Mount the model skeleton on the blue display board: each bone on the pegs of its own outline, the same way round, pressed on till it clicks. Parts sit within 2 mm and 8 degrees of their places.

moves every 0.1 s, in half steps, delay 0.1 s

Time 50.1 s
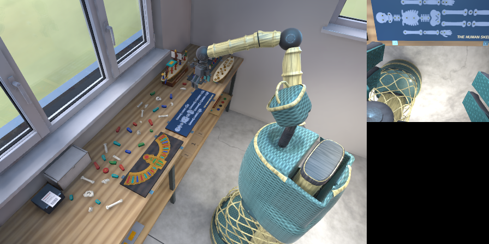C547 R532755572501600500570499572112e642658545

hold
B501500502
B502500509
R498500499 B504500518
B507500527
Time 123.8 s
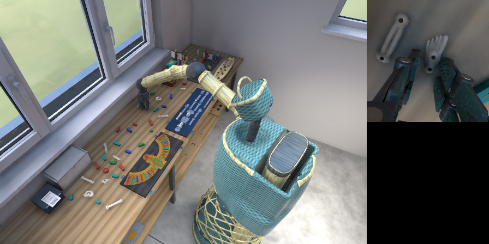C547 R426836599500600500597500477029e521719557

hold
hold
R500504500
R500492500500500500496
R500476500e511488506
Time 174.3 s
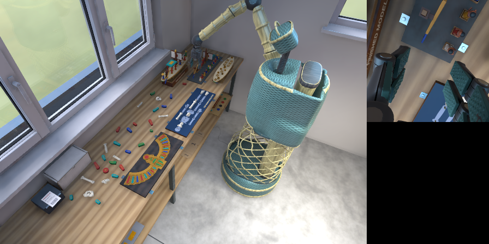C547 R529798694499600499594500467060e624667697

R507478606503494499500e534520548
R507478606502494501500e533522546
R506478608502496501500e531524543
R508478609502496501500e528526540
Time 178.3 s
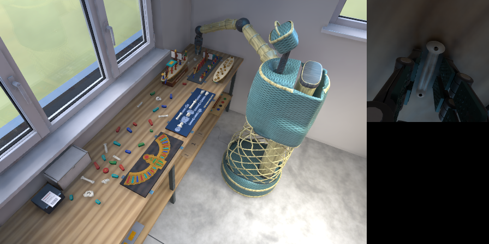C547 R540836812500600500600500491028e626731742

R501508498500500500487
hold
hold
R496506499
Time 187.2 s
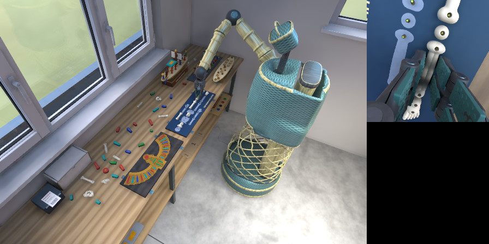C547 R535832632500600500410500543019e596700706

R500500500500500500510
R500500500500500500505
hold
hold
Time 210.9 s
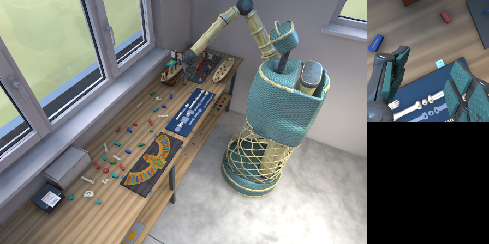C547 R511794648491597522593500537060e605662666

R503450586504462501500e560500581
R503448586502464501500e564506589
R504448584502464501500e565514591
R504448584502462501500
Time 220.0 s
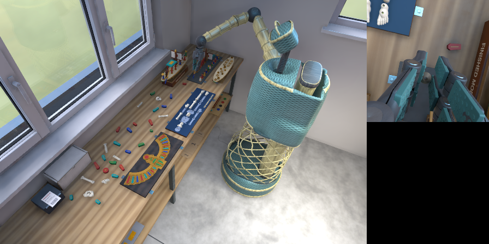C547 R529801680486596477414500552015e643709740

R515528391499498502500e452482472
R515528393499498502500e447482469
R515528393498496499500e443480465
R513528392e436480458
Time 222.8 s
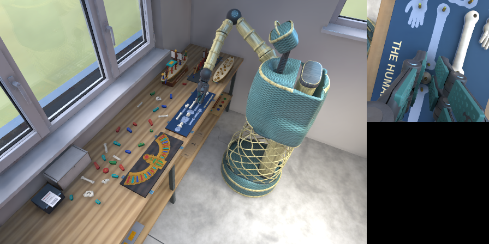C547 R538830614487596476412500547015e596698706

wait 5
R500502500
hold
hold
R500502500500500500510
R500502500500500500506
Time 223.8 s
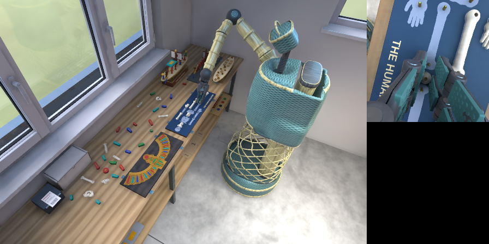C547 R538831614487596476412500547015e596699706

hold
hold
R498492499e504504506
R501478498
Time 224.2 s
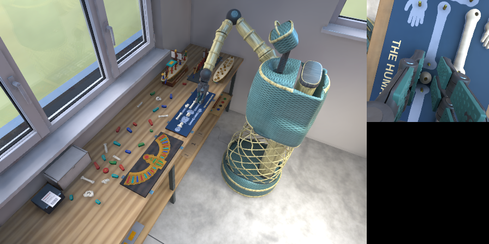C547 R538831614487596476412500547021e596699706

R501476498506500496500
R499484497516500491500
R498494495521500488500
R498498495524500487500
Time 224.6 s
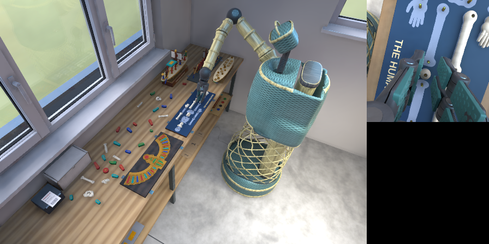C547 R537827614491598483412500547021e596696703

R499500496524500487500e468482442
R498500495520500490500
R497500497515500493500
R499500497
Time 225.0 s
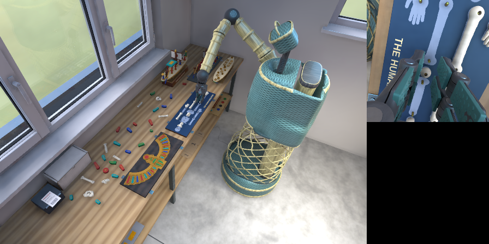C547 R537827613499600499412500547021e589692692

R499500497
hold
R501500498500500500479
R501500498
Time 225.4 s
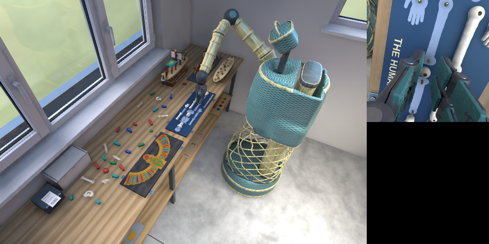C547 R537827613500600501412500547021e588691689

hold
hold
R500502500
R500512500
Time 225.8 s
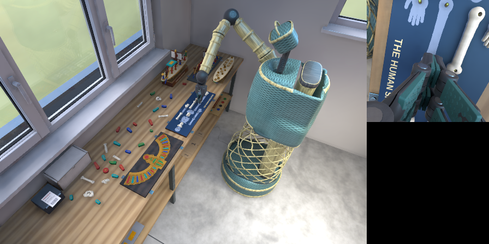C547 R537827612500600501412500547000e588691689

R500524500
R500532500e484518498
R500532500
R500538500
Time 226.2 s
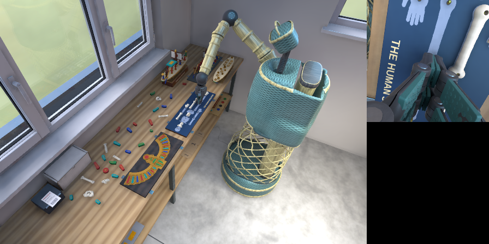C547 R537830613500600501412500547000e586693688

R500546500
R500546500
hold
R500546500
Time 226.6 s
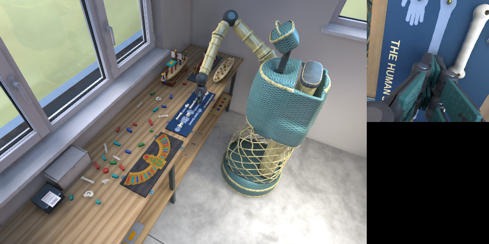C547 R537830613500600503412499547000e585693686

hold
R500542500
R500514500
R499484502e518496521
R497458514496510501500e532484528
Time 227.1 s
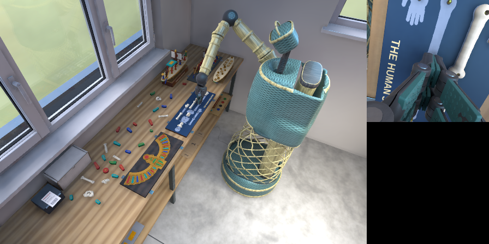C547 R537830613500600502412500547000e586693687

R496438530497522501540e542470530
R490440552500530500540e549468535
R486446569500536500540e554472538
R485450578500538500540e557476542
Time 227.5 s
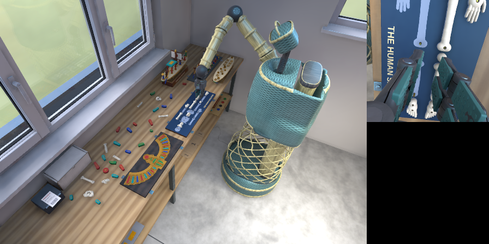C547 R535819621500600500422500562037e594688693

R484448579500538500529e557478537
R484450579501538498500e554480534
R483448579501538498500e553480530
R484450579500538500500e550482526
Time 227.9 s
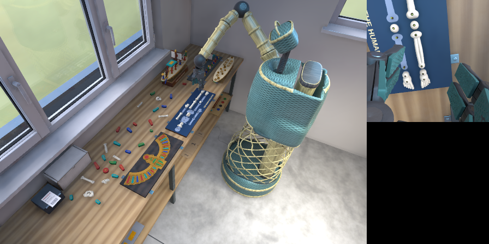C547 R532807638500600500443500582072e607683702

R484450579502536501500e549484524
R484450579502536501500
R483450579500538500500
R483448577501538498500
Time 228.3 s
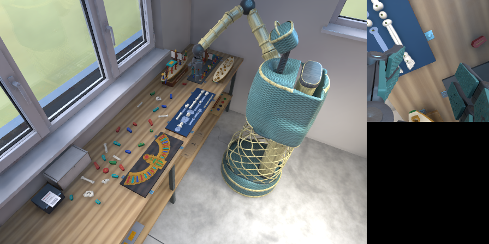C547 R529796656500600500468500595072e618679708

R484450579501538498500e536488513
R484450579502538501500e534490512
R484450579502536501500e531490509
R485450578500536500500e526490505
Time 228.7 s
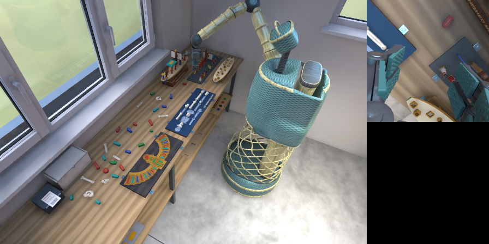C547 R525785674500600500496500600072e627677711

R483450577501538498500e523490502
R483450579503538499500e519492500
R484450579502538501500
R484448579500538500500
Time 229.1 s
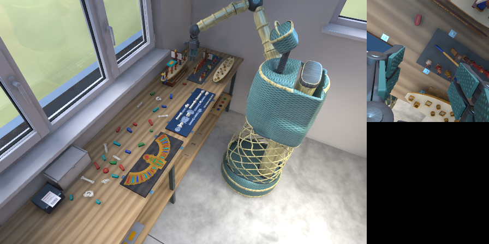C547 R522774691501600500525500597072e632675712

R484450579500536500500
R482458581502536501500
R483470583503538499500e496502501
R482486587503538499500e489512507
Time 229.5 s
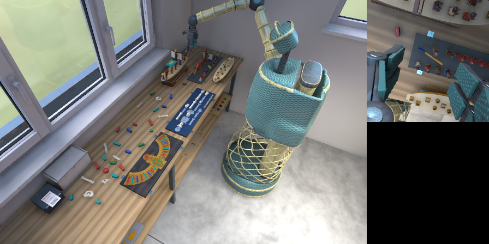C547 R518764709500600500551500586072e634674712

R483504589500538500500
R482524587500538500500
R482536585502536501500
R482544581502536501500
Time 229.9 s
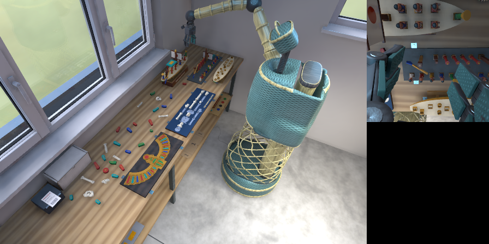C547 R515766728501600499573500568072e631677713

R484546581502538501500e471534517
R483546583502538501500e470540519
R483546583500538500500
R484546581500538500500
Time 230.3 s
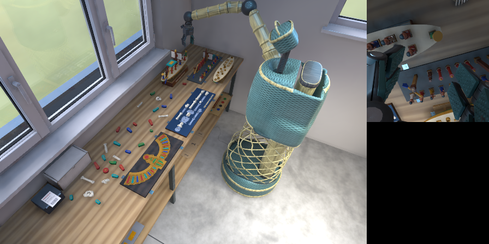C547 R511776746501600499589500545072e624685717

R484546579502536501500
R484546579502536501500
R484548579502538501500
R483558571502538501500e463558514
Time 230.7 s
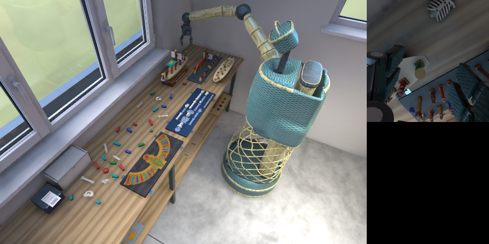C547 R508786764501600499598500518072e616695719

R487568561502538501500
R489576555502538501500
R488578551502536501500
R489578549502536501500
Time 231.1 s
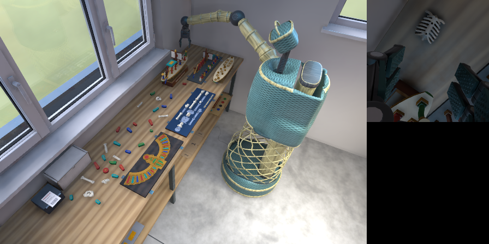C547 R505801778501600499599499489072e607708722

R490576545502534501500
R493568531499530502500
R494558517499522502500
R497542508502512501500e494530506
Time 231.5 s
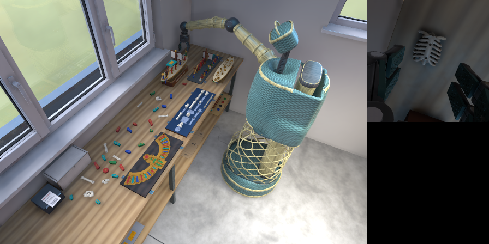C547 R504817787500600499594499465072e600722723

R500528500
R501512498
hold
hold
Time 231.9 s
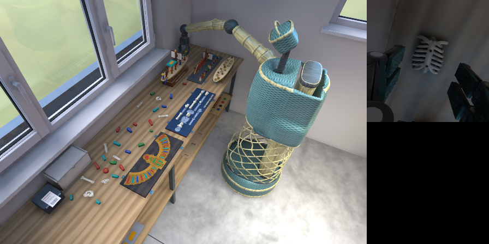C547 R503822787500600499593500462072e599727724

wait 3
R501498498
hold
hold
R500498500
hold
R501504498500498500500
R501514498500496500500
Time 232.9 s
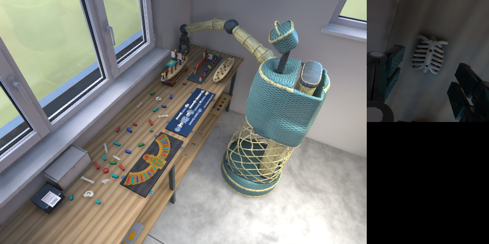C547 R503822787500600500593500463072e599726724

R501522498500494500500
R500528500500492500500
R500532500502494501495
R500532500
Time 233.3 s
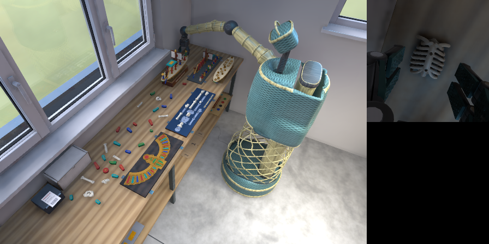C547 R504827787500600499594500467072e598729725

R501532498500500500500
R501530498
R499526497
R498522499
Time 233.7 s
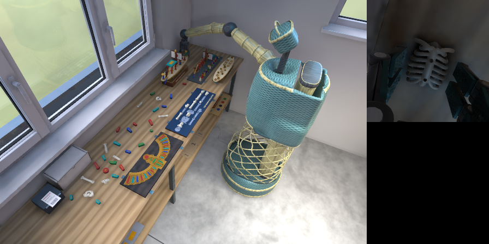C547 R504834787500600500594500467067e597733725

R500518500
R501512498
R501506498
hold
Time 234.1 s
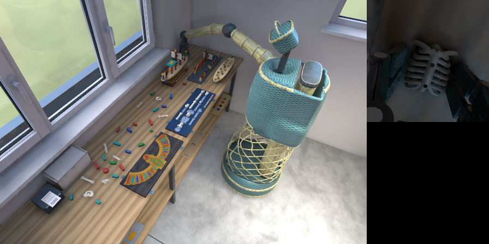C547 R504837787500600500594500467067e596735725

hold
hold
R501506498499500502490
hold
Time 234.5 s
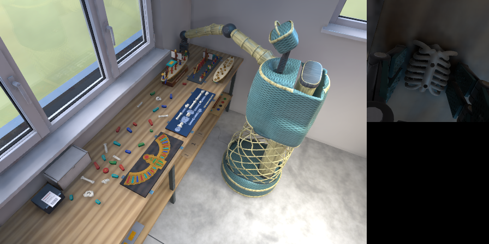C547 R504837787501600500594499467067e596735725

R500508500499500502491
R498510499499500502497
hold
hold
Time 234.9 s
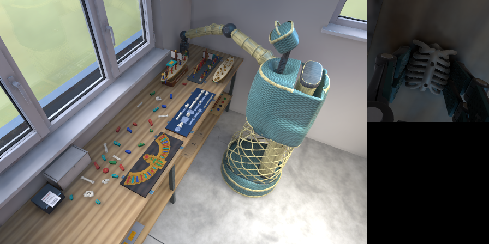C547 R504837787501600500594499467058e596735725

R498502499499500502496
R498490499499500502508
R498472499
R500454500
R501452498
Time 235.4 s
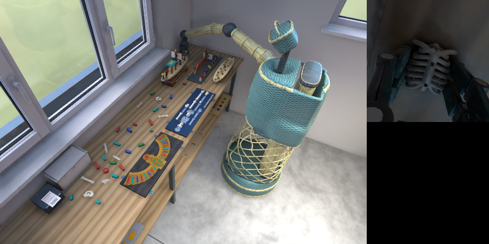C547 R503835787500600500594500467057e597733725

R499462497e508484501
R501476498
hold
hold
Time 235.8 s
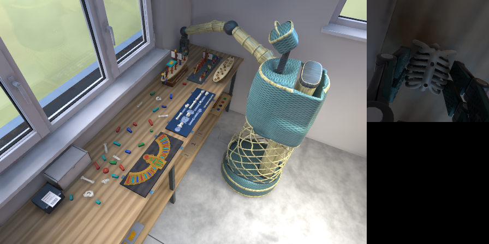C547 R504827787500600500594500467058e599729725

hold
R498480499
R501458498501498498500
R508430490503492499500
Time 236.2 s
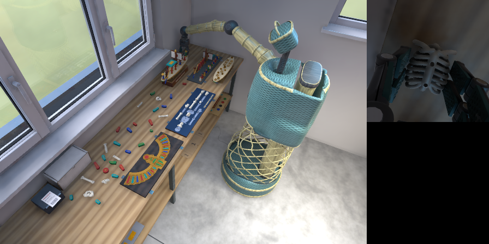C547 R504825787500600500594500467058e599728725

R519414481500484500500
R532404469500476500500
R544408460500470500500e566410504
R550412456500468500500e572414507
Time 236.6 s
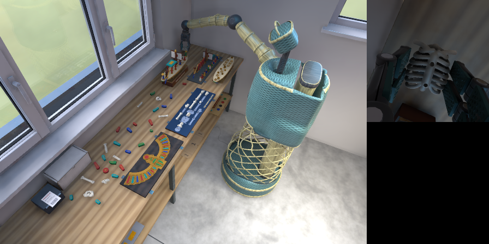C547 R507808784500600500598500478058e606714724

R552416455499468497500e571424502
R559432447499468497500
R567452437499466497500
R575470431498466499500
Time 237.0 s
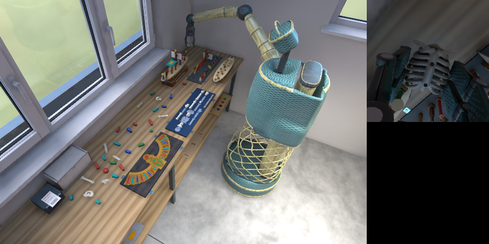C547 R518791773500600501600500502058e622695724

R579482428498468499500e592450505
R579492426499468497500e591460507
R579496426499468497500e588466504
R582498425499468497500e586470503
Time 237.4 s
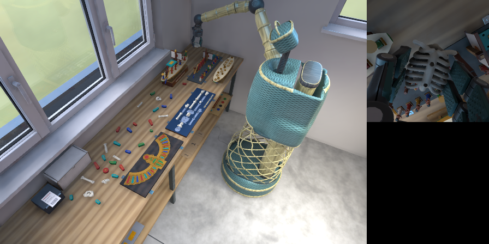C547 R535787758499600501597500526058e642683724

R582502425499468497500e584478502
R579516428498468499500e576486506
R574532431498468499500e565496508
R570546436499468497500e554504511
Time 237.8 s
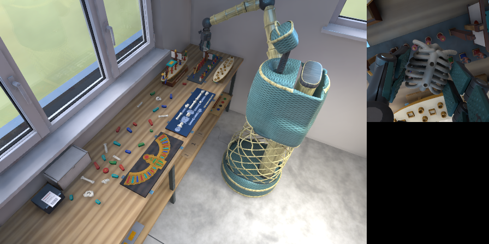C547 R552788742499600501587500548058e660678725

R563552442499470497500e542510513
R548542455500478500500e530508511
R532528471500486500500e519504507
R516514485
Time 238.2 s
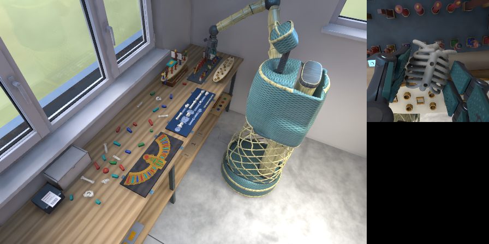C547 R565797730499600501575500566058e670679727

hold
hold
hold
hold
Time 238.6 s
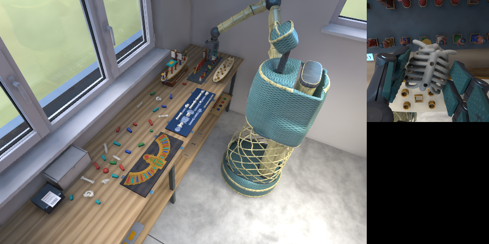C547 R567799729500600500574500568058e671679727

B500500506
B500500517
R499498497 B500500529
R497498497 B500500540
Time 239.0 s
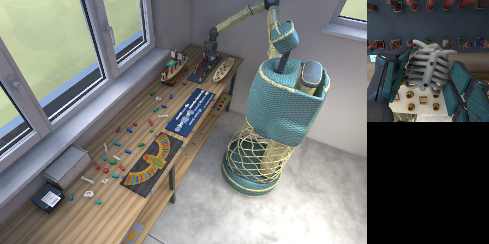C547 R562799725500600500571500570058e668679727

R497498497 B500500551
R497500497 B500500560
R497500497 B500500566
B500500572
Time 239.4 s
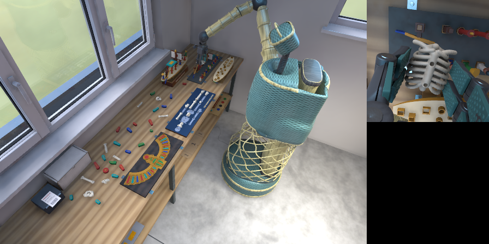C547 R538799706500600500559500581058e644679725

B500500576
B500500577
B500500577
R501498498 B500500574
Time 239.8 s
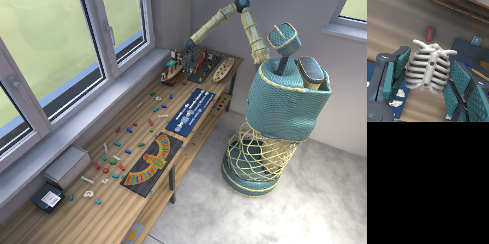C547 R511799672500600500539500592058e610679715

B500500571
B500500564
B500500556
B500500547
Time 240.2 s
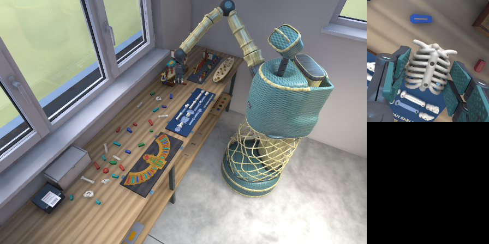C547 R493799637500600500520500598058e580679699

R502500501 B500500537
B500500525
R503498503 B500500512
R502498505
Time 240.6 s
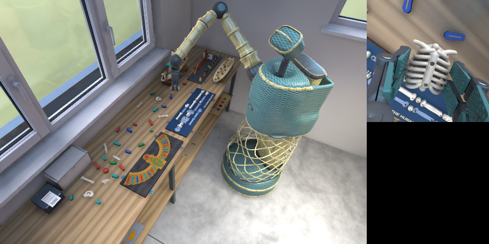C547 R487799620500600500510500600058e566679688

hold
hold
hold
hold
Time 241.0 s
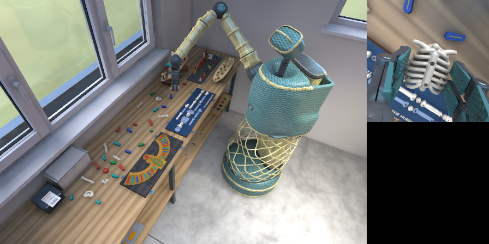C547 R487799620500600500510500600058e566679688

R501500496500498500500
R506506483500490500500
R515512465500480500500
R520518450500470500500
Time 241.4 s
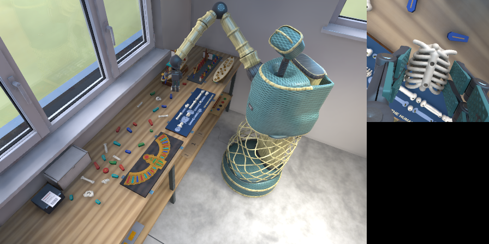C547 R488800618500600500505500600058e565679687

R523522440500464500500e471510479
R525524437500462500500e469512479
R525526437500462500500e467512473
R525524437500462500500e468510472
